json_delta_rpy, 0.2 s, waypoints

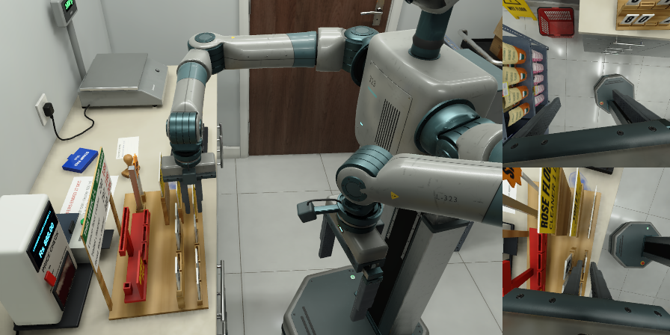R 599 -53 134, 0 -1 -100, -99 13 0, 20. L 385 355 284, 0 0 -100, 0 -100 0, 128. Base. Camera 674 746 937, -21 -73 -64, -96 27 1

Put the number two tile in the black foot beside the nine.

{"right": {"position": {"x": 2.5, "y": 11.7, "z": -15.7}, "rotation": {"roll": 0.3, "pitch": -0.3, "yaw": 0.1}}, "left": {"position": {"x": 0.0, "y": -0.5, "z": 0.2}, "rotation": {"roll": 0.0, "pitch": -0.1, "yaw": 0.0}}, "base": {"forward": 0.0, "left": 0.1, "turn_left": 0.0}}
